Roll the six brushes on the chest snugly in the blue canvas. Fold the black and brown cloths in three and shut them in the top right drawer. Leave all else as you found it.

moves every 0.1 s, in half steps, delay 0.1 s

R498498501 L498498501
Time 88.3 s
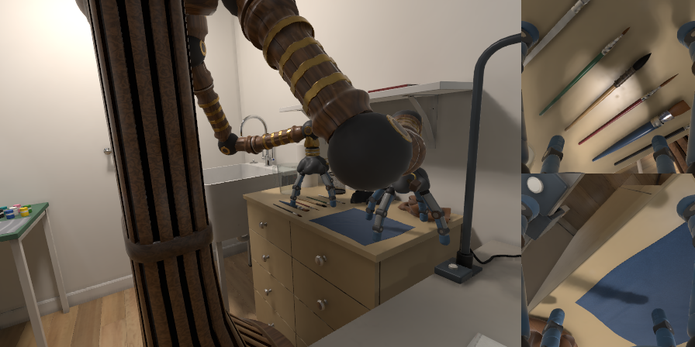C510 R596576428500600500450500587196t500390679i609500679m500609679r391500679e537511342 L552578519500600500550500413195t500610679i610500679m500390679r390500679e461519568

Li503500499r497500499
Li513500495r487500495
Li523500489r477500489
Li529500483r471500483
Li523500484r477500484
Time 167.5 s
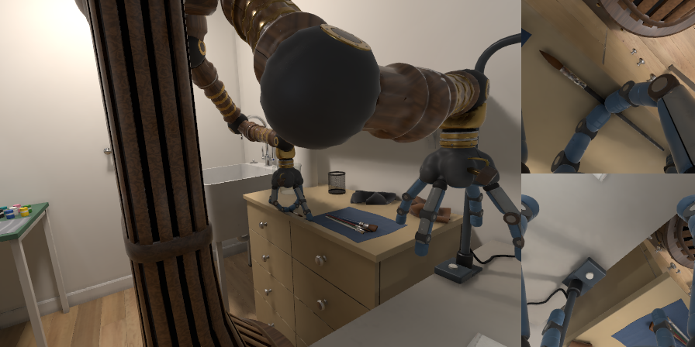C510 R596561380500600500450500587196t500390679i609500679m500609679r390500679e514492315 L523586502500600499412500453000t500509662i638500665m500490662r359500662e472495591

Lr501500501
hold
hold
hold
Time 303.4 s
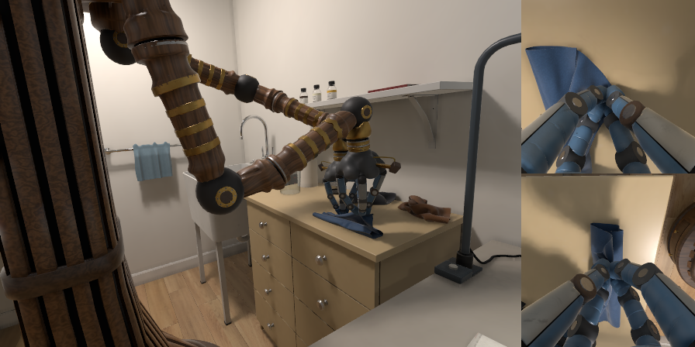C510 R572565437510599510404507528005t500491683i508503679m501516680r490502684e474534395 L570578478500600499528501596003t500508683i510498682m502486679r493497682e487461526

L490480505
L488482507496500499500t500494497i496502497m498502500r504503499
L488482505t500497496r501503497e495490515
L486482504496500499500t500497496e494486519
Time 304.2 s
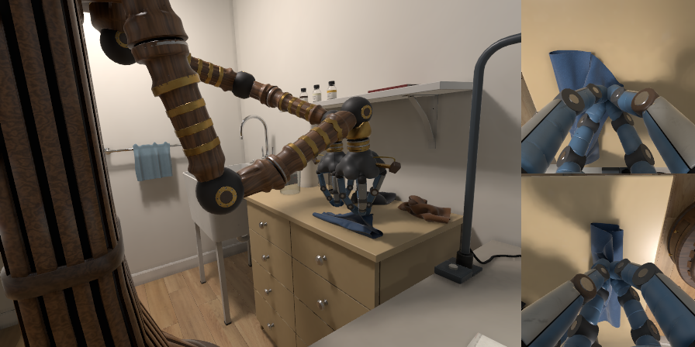C510 R572565437510599510404507528005t500491683i508503679m501516680r490502684e474534395 L565571480503600495528504596005t500510681i510499681m501485680r490498681e483456537

L479484500496500499500t500493496
L480488498r508501495
L480490498499500498500i492500496m500507497
L478492496499500496500i492500496r507501496
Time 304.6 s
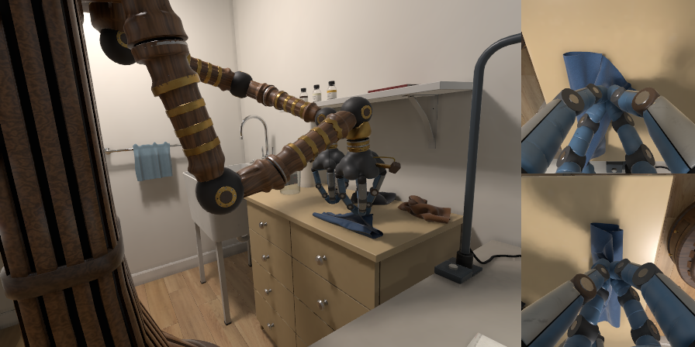C510 R572565437510599510404507528005t500491683i508503679m501516680r490502684e474534395 L561568480504600493528506596005t500510681i510499681m501486680r491498680e481455542

L478492498499500496500t500494496
L476492495501500496500m500507496r507501496e494490513
L476492495501500496500i492500495e497490510
L479494494501500496500m500506496
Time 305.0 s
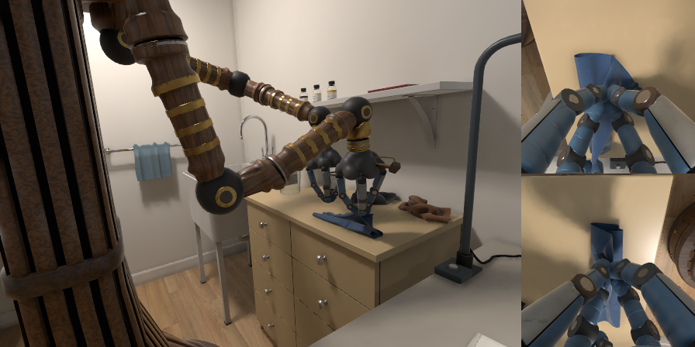C510 R572565437510599510404507528005t500491683i508503679m501516680r490502684e474534395 L556567479508599493528504596005t500510680i510499681m501486680r491498680e479452546

L481496494501500496500i493499496
L483498493t500494497m500506497r506500496
L485498495501500498500
L487498496t500495497
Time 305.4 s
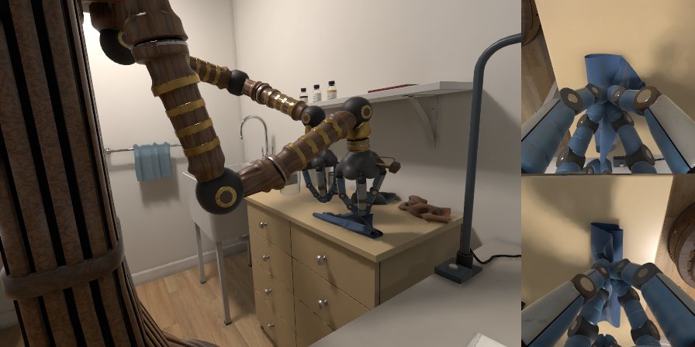C510 R572565437510599510404507528005t500491683i508503679m501516680r490502684e474534395 L553566477510599494528503596005t500510680i510498680m501485680r491497680e477452547

L490498497501500498500
Li493499496r506500497
hold
Li494499496
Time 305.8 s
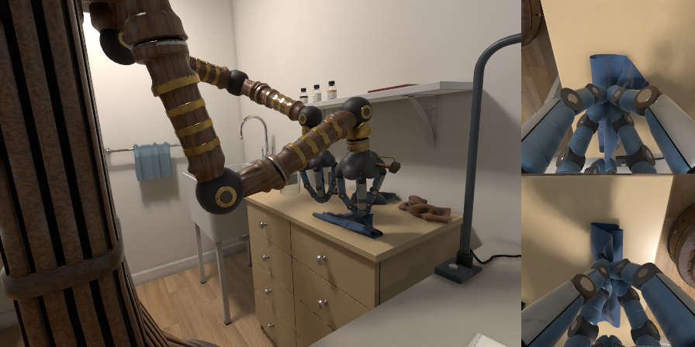C510 R572565437510599510404507528005t500491683i508503679m501516680r490502684e474534395 L552566477511599494528503596006t500510680i510498680m501485680r491497680e477452548

hold
Lt500496497m500506497r505500497
L500498500t500505499i504499499m500498498r496500499
L504500501t500519501i521499501m500483500r478500501
L508500502t500532500i528499500m500473500r465500502
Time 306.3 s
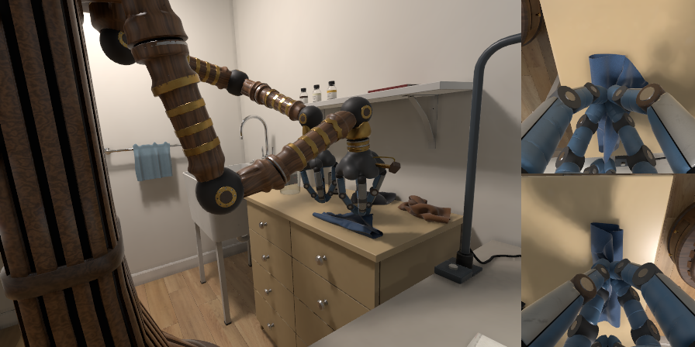C510 R572565437510599510404507528005t500491683i508503679m501516680r490502684e474534395 L552566477511599494528503596015t500516679i515498679m501481678r486497679e477452547

L510500503t500526500i529500500m500475501r470500500
L512502501501500502500t500516498m500485500r483501499
L514502502t500505499i509501500
L516502501
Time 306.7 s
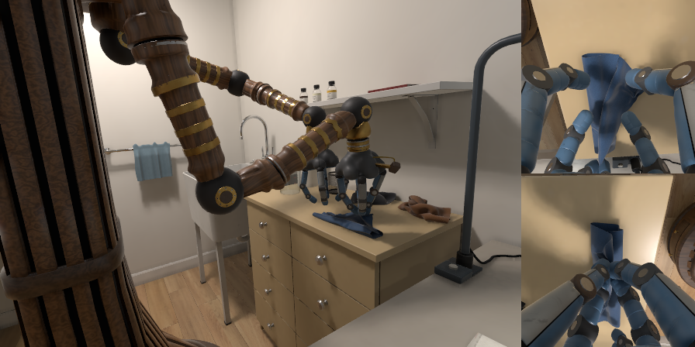C510 R572565437510599510404507528005t500491683i508503679m501516680r490502684e474534395 L555567478509599495528503596066t500543678i543498679m501458679r457498679e479453545

L516502503i500501500r500501500
L516502503500500500500t500499500i500501500m499500500e511500484
L516502503m499501500
L516502503501500502500i499501500
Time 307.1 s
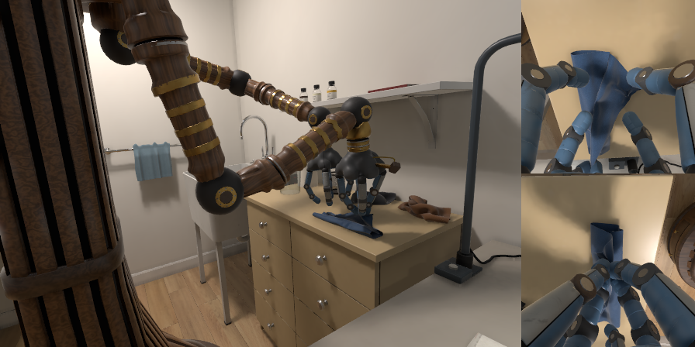C510 R572565437510599510404507528005t500491683i508503679m501516680r490502684e474534395 L560568478509599495528503596065t500543679i543499679m500458679r457499679e481453543

L516502503t500499500i499501500r501501500
L518502503
L516502501500500500500
L516502503
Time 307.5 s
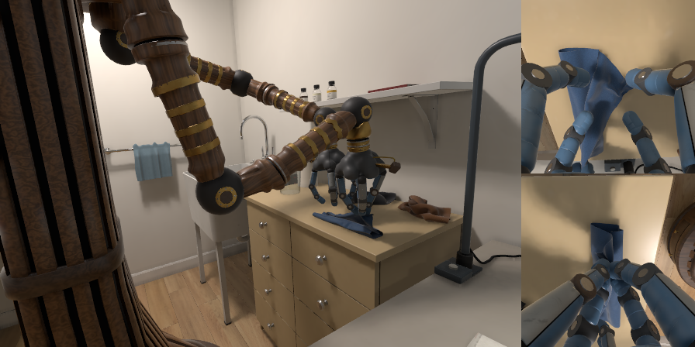C510 R572565437510599510404507528005t500491683i508503679m501516680r490502684e474534395 L564568479507600495528503596064t500542678i542500679m500458679r458500679e482454539

L515502505
L514502502500500500500
L510500501
L508500500502500501500
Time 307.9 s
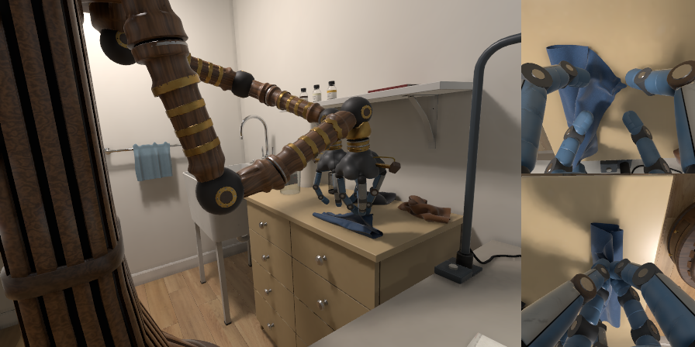C510 R572565437510599510404507528005t500491683i508503679m501516680r490502684e474534395 L567569479507600495528503596064t500542678i542500679m500458679r458500679e484456536

L506500502
hold
hold
hold
hold
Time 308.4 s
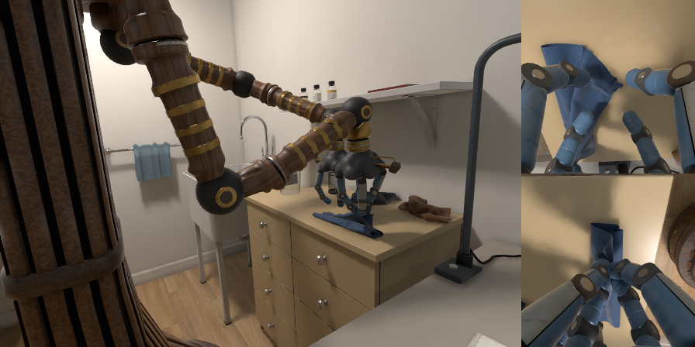C510 R572565437510599510404507528005t500491683i508503679m501516680r490502684e474534395 L568570479506600496528502596064t500542678i542500679m500458679r458500679e484456535

Li499500500r501500500
L500498500500502500500t500496500i495500500m500505500r505500500
L500498500500506500500
L500498500500512500500t500496500
L502498499501514502500t500498499i495500498m500505498r505500498
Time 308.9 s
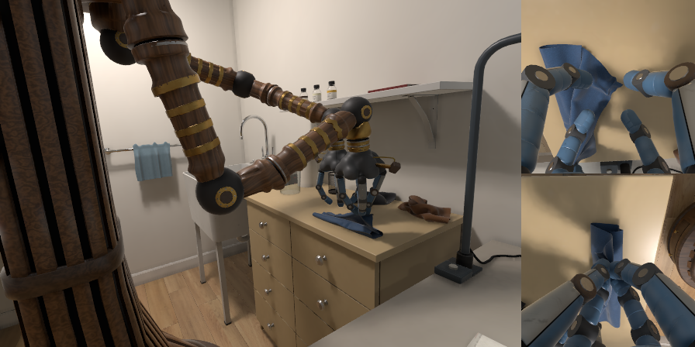C510 R572565437510599510404507528005t500491683i508503679m501516680r490502684e474534395 L569570479506600496533502595056t500538678i538500679m500462679r462500679e485456535

L502498499501516502500t500499500i499500500m500501500r501500500
L502500499502520501500t500497499i494500498m500505498r505500498e509500484
L502502499502522501500t500493498i489500496m500510496r510500496
L504502499502522501500t500500501i502500501m500499501r498500501
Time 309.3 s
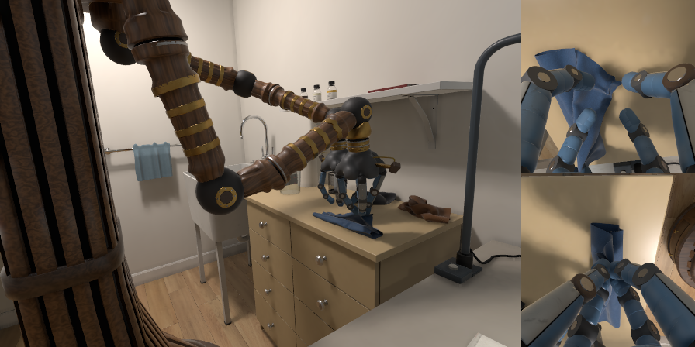C510 R572565437510599510404507528005t500491683i508503679m501516680r490502684e474534395 L570570479504600496548502588043t500533677i529500676m500470676r470500676e486456532

L504502499502522501500r495500502
L502502499502522501500m500493503
L502504499502522501500
L502506501504522501500
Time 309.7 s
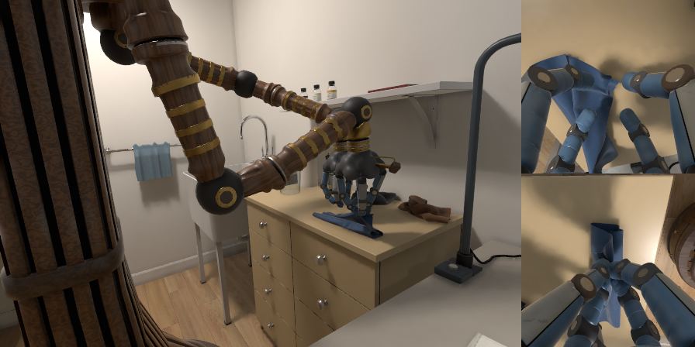C510 R572565437510599510404507528005t500491683i508503679m501516680r490502684e474534395 L571571479502600497560501580053t500536679i537500679m500464679r464500679e487457529

L500506500504524501500
L501506498502524501500e508504479
L501508498502522501500
L500508500502522501500
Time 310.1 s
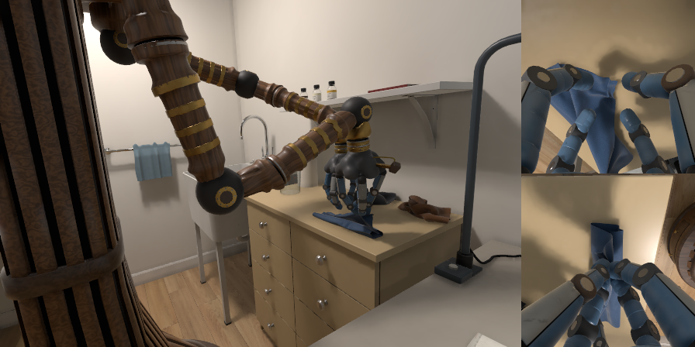C510 R572565437510599510404507528005t500491683i508503679m501516680r490502684e474534395 L572573479501600499574500568053t500536679i537500679m500463679r463500679e489457525

L499510498502522501500
L501512498502520501500
L499518498502516501500
L498526499500514500500
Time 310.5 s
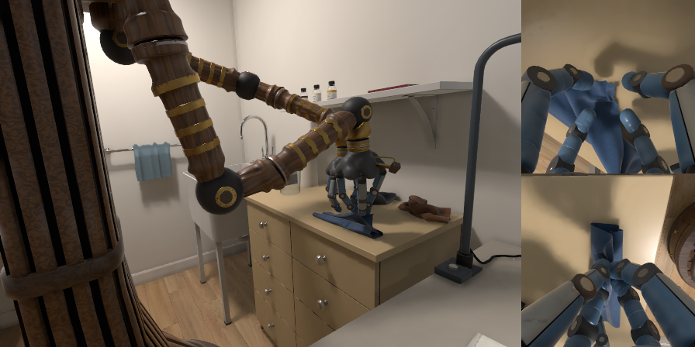C510 R572565437510599510404507528005t500491683i508503679m501516680r490502684e474534395 L572577478499600500584500555053t500536679i537500679m500463679r463500679e489460522

L498528499500512500500
L496522499501508498500
L496510501501504498500
hold
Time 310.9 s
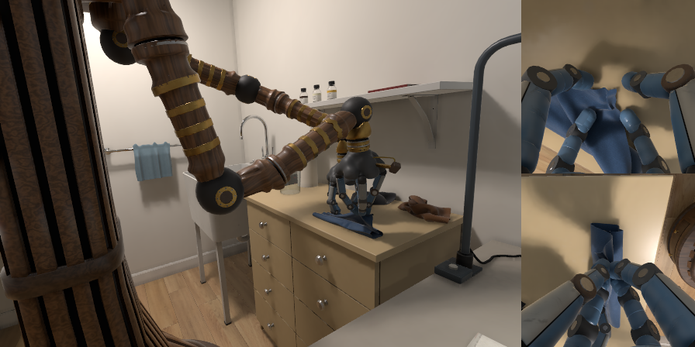C510 R572565437510599510404507528005t500491683i508503679m501516680r490502684e474534395 L572581478500600500587500550053t500536679i537500679m500463679r463500679e489463520

L498500501
hold
Lt500501500i500501500
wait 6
Li500501499
hold
Lt500497500i497500500m500502500r502500500
L494500500t500492500i492499500m500508500r508500500
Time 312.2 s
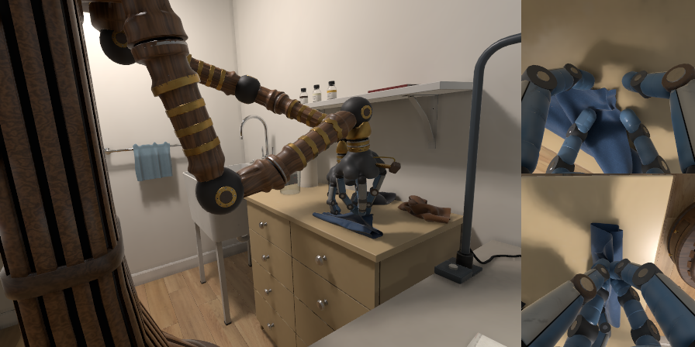C510 R572565437510599510404507528005t500491683i508503679m501516680r490502684e474534395 L573581478500600500587500550053t500536679i536501678m500464679r464500679e489463520

L492500498t500488500i489499500m500512500r512500500
L490500497t500488500i488500500m500512500r512500500e503498497
L490500497t500495500i495500500m500505500r505500500
L490500497t500495498i492500497m500507497r508500497
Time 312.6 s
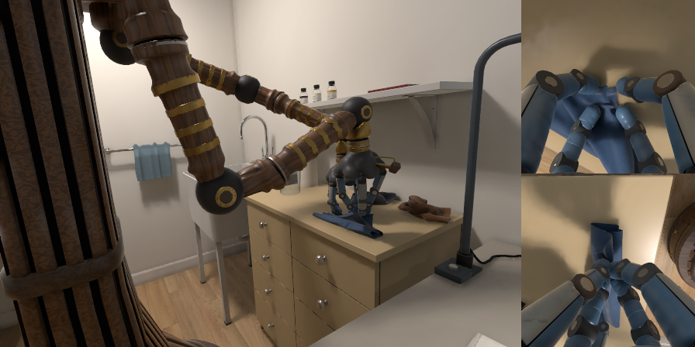C510 R572565437510599510404507528005t500491683i508503679m501516680r490502684e474534395 L572581478500600500587500550029t500524679i525500679m500475679r475500679e489462521

L490500497t500491495i486500493m500514493r514500493
L492498498t500488494i483500491m500517491r518500491
L493496496m500513494r513500494
L491496495i494500497m500506497r506500497
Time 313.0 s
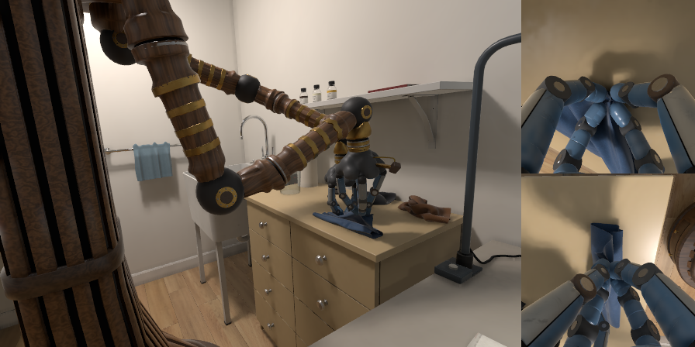C510 R572565437510599510404507528005t500491683i508503679m501516680r490502684e475534395 L570581477500600500587500550007t500514674i512500672m501488673r488501673e489462521

L490498497m499506497r505499497
L492498500r506499497
L492498498
Li495500498
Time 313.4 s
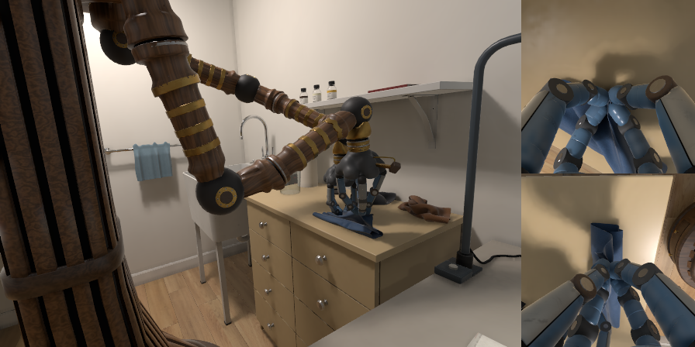C510 R572565437510599510404507528005t500491683i508503679m501516680r490502684e474534395 L569582476500600500587500550007t500514674i511500672m502488673r488501673e488462522

Lt500496499
hold
Lm498507497
Lt500495497i494500497r507499496
Lt500495497m499508496
Lr508499496
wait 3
Lm499507496r507499496
Lt500495498i495500498
Lt500496498m499507497r506499497
hold
Lt500496498i496500498m499506497r505499497
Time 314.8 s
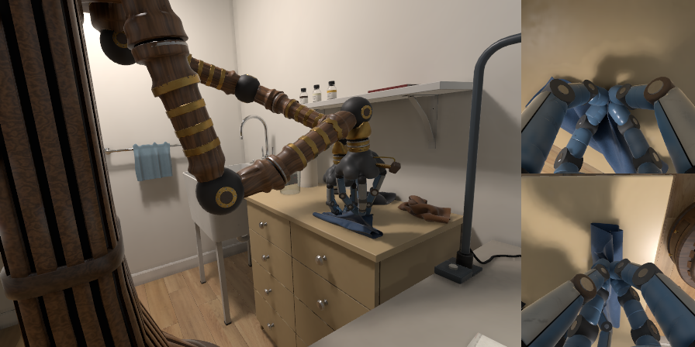C510 R572565437510599510404507528005t500491683i508503679m501516680r490502684e474534395 L569582476500600500587500550008t500515676i512500675m501487675r487501675e489462522

Lt500497499i498500499m499504498r504499498
Lt500498499i499500500m499502499r502499499
Lt500499500i501500501m499501500r501499500
Lt500500501i502500502m499499501r499499501
Lt500501501i503500502m499498501r498499501
Li503500502m499498502r498499502
Lt500501501i503500502r498500502
Lt500501501m500498502r498500502
Li502500501
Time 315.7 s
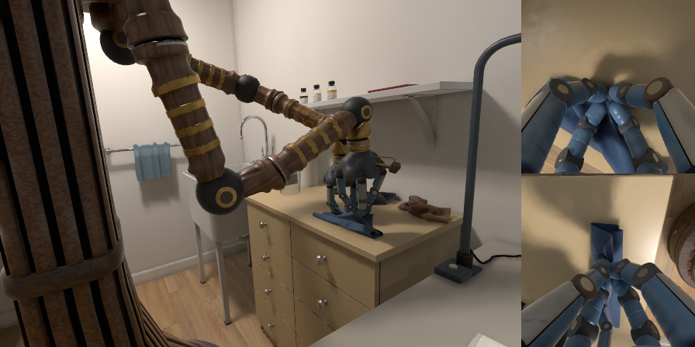C510 R572565437510599510404507528005t500491683i508503679m501516680r490502684e474534395 L569581476500600500587500550012t500516678i516500678m500484678r484500678e489462522

hold
hold
Lr499500500
hold
hold
hold
hold
Li501500501
hold
hold
Lm500499500
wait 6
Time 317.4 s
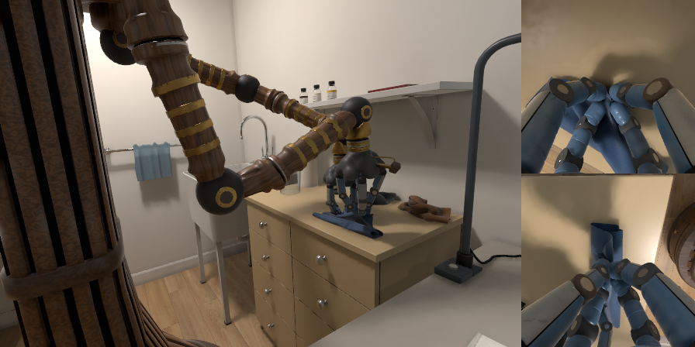C510 R572565437510599510404507528005t500491683i508503679m501516680r490502684e474534395 L569581476500600500587500550013t500516678i516500678m500483678r483500678e489462522

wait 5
Lt500498499i497500498m500504498r504500498
Lt500494497i491500495m500510495r510500495
Lt500490495i485500492m500515492r515500492
Lt500491495i487500493m500513493r513500493
L496496501
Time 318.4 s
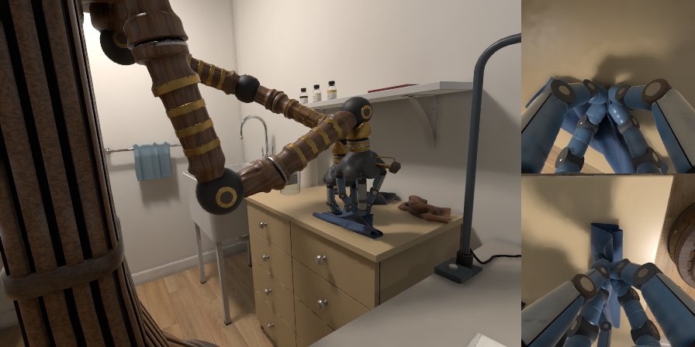C510 R572565437510599510404507528005t500491683i508503679m501516680r490502684e474534395 L569582476500600500587500550005t500513677i511499675m501488676r488501676e489462522

hold
hold
Lr512499493
Lm499512493
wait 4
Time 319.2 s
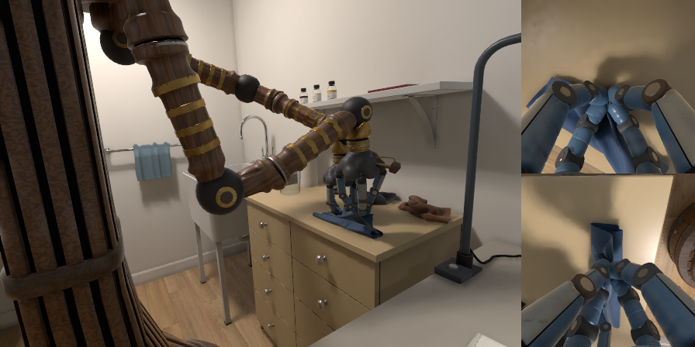C510 R572565437510599510404507528005t500491683i508503679m501516680r490502684e474534395 L569581476500600500587500550005t500513677i511499675m502488676r488501676e488462522

L496494501500498500500
L496490501500496500500
L495488503498492499500
L493488504498488499500
L491486504500486500500
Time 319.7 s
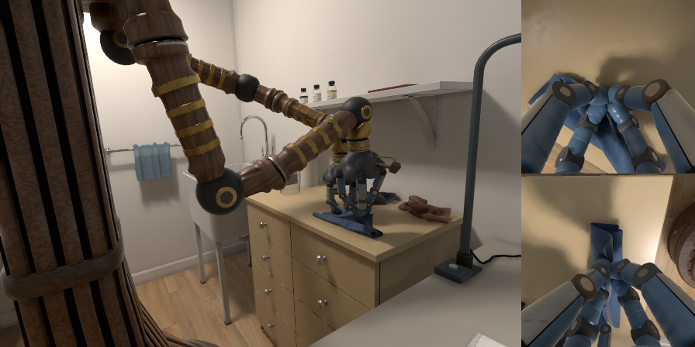C510 R572565437510599510404507528005t500491683i508503679m501516680r490502684e474534395 L568579477500600499583500555005t500513677i511499675m502488676r488501676e488461525

L491484504500486500500
L490482505498484499500
L488482505498482499500e495490515
L486484504498480499500e495488515
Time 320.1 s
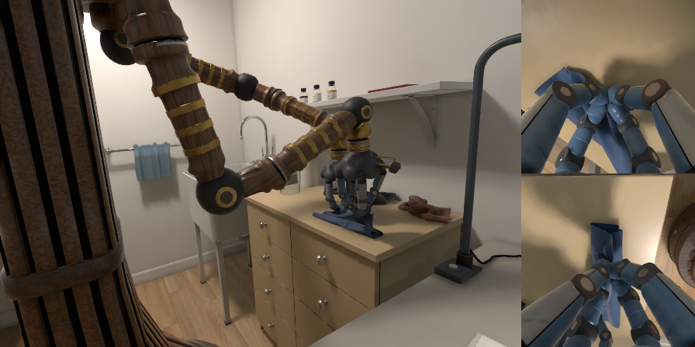C510 R572565437510599510404507528005t500491683i508503679m501516680r490502684e474534395 L567576477500600499577500564005t500513677i511499675m501488676r488501676e487459528

L486484504498480499500
L486486504496480499500
L487486502496482499500
L484488504496482501500
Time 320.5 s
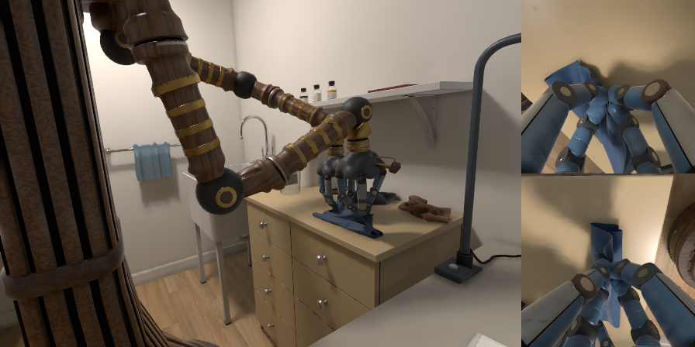C510 R572565437510599510404507528005t500491683i508503679m501516680r490502684e474534395 L564574478502600497567501575005t500513677i511499675m501488676r488501676e485457533

L484488504496480501500
L483488501498480499500
L483488501498482499500
L481490501496482499500e494494515
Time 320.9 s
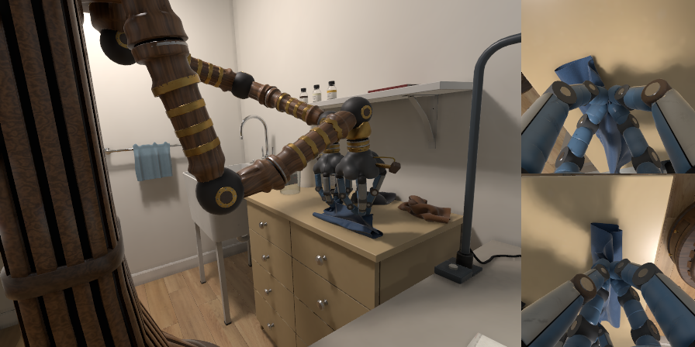C510 R572565437510599510404507528005t500491683i508503679m501516680r490502684e474534395 L561571478503600495554503584005t500513677i511499675m501488676r488501676e483456538

L481490501496480499500e491492518
L480490498499480498500
L478492496499482498500
L478492496497484497500
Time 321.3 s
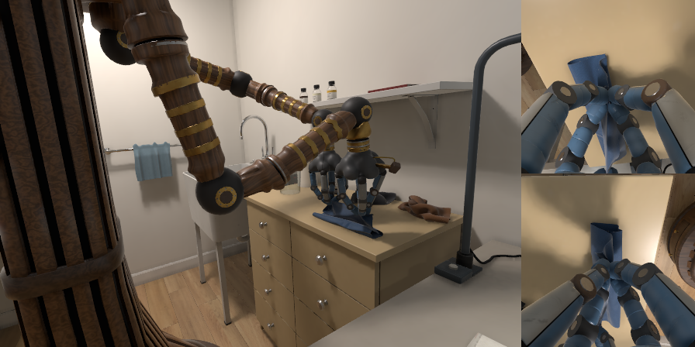C510 R572565437510599510404507528005t500491683i508503679m501516680r490502684e474534395 L557569478505600494542503591005t500513677i511499675m501488676r488501676e480454542

L478492496497484497500
L478494496499486498500
L482496497501490498500
L486496498501492498500
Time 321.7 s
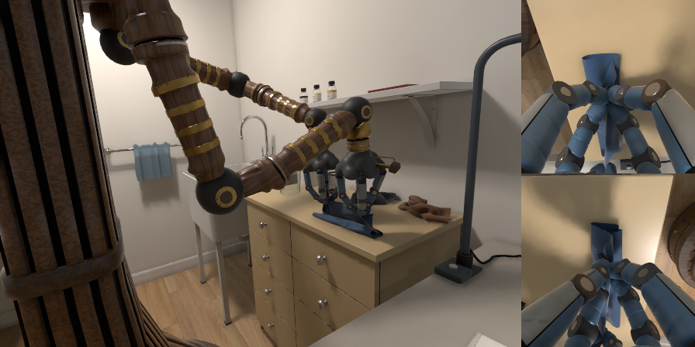C510 R572565438510599510404507528005t500491683i508503679m501516680r490502684e474534395 L553568477508599493531504595005t500513677i511499675m501488676r488501676e478454546

L488498499501494498500
L492498498498496499500
hold
L498498501500500500500
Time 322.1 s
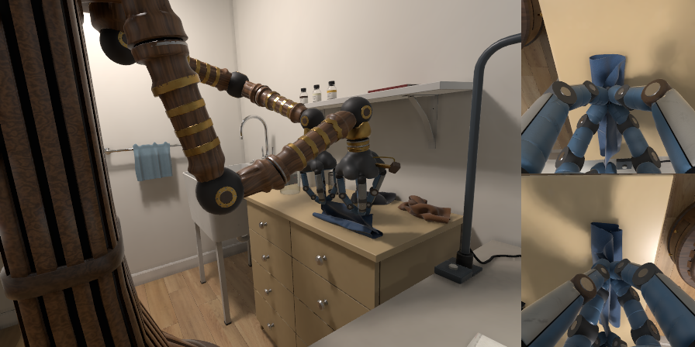C510 R572565437510599510404507528005t500491683i508503679m501516680r490502684e474534395 L552568476509599493528504596005t500513677i511499675m501488676r488501676e477454547

hold
hold
hold
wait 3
R496500499 L496500501501500498500
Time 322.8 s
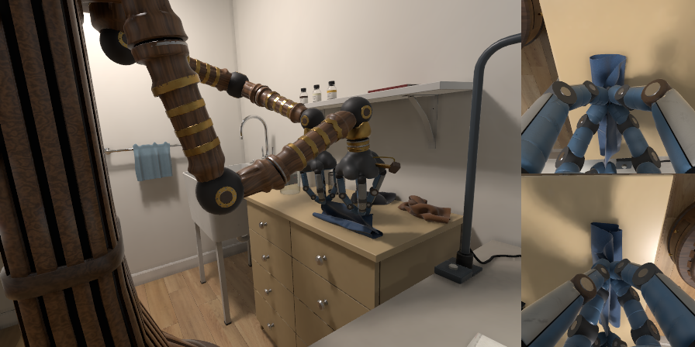C510 R572565437510599510404507528005t500491683i508503679m501516680r490502684e474534395 L552568476509599493528504596005t500513677i511499675m501488676r488501676e477454547

R493502496502500499500 L492500498
R491504495 L490502497503500497500
R490506493504500499500 L488502497504498495500
R488508492504500499500 L487502496504498495500
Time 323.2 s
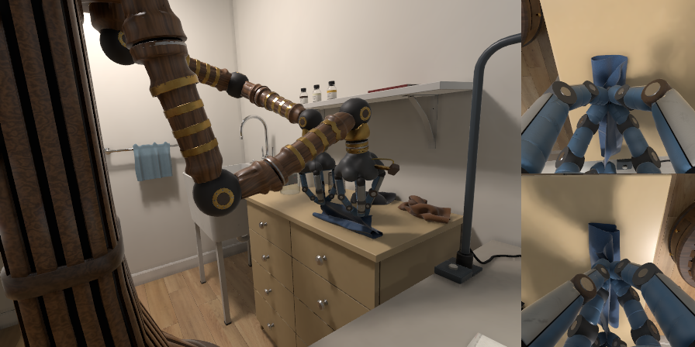C510 R571567436511599512404507528005t500491683i508503679m501516680r490502684e472535393 L550569476512599495527501596005t500513677i510499675m501488676r488501676e477454547

R486508492504502499500 L487502496504500495500
R488508492504502499500 L487504496506500493500e503496497
R490510493507500498500 L485506495507500492500e503498497
R490510493506500495500 L487508496505500491500e501504498
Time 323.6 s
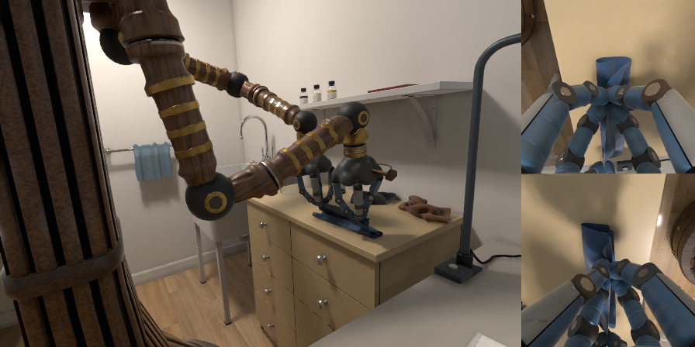C510 R569568435512598516405507529005t500491683i508503679m501516680r490502684e469536389 L548570475517599499527496596005t500513677i510499675m501488676r488501676e477454547

R489510495504500495500 L487508496504498493500e501504498
R491508495504500493500 L488506499504498493500
R491508495504500493500 L488506499504500493500
R491508495504502493500 L490508499505500491500
